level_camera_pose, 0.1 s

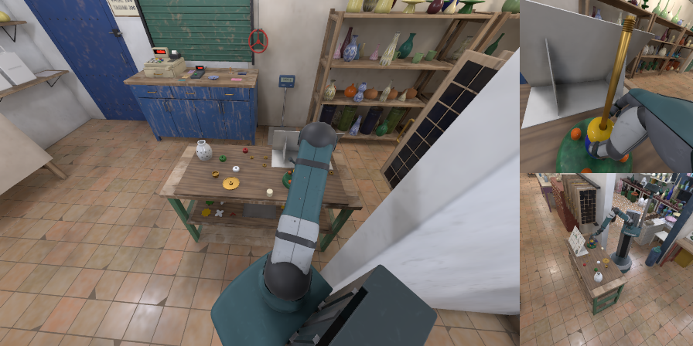R 230 742 733, -31 87 39, 78 0 62, 31, tips 14 14 124, 15 75 125, 6 45 63. Base. Head -37 46. Camera 854, 0 72 69, 100 0 0
R557686433469587539578500562031t500500500i500500500m500500500 B500500500 E500500

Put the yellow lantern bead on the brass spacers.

R558686433469587539578500562039t500494502i500515502m500499505
